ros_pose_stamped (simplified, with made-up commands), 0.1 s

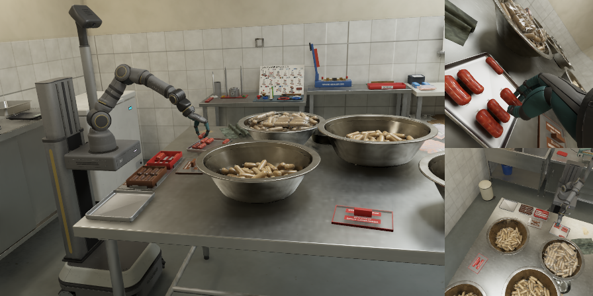R 587 28 934, 1 0 -100, 99 -10 1, 18, tips 13 24 104, 18 54 105, 4 54 105. Base. Camera 1143 -1673 1433, -25 92 -30, 97 24 -6
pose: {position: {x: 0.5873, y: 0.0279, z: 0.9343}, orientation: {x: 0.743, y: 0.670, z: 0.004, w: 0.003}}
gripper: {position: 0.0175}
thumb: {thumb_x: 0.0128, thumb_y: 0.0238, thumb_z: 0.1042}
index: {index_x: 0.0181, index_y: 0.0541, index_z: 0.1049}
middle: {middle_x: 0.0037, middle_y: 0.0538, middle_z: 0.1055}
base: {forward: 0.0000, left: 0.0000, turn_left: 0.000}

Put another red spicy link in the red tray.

pose: {position: {x: 0.5496, y: -0.0386, z: 0.9390}, orientation: {x: 0.728, y: 0.686, z: 0.000, w: 0.005}}
gripper: {position: 0.0030}
thumb: {thumb_x: 0.0129, thumb_y: 0.0304, thumb_z: 0.1027}
index: {index_x: 0.0179, index_y: 0.0505, index_z: 0.1040}
middle: {middle_x: 0.0037, middle_y: 0.0511, middle_z: 0.1047}
base: {forward: 0.0000, left: 0.0001, turn_left: 0.000}
